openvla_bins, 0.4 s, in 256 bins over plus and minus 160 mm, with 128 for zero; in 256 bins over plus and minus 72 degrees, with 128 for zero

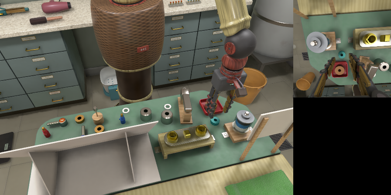R 265 43 785, 3 69 72, -98 17 -12, 50. Base. Camera 682, -3 -69 -72

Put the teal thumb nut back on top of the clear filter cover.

128 136 136 128 127 127 96 128 128 128
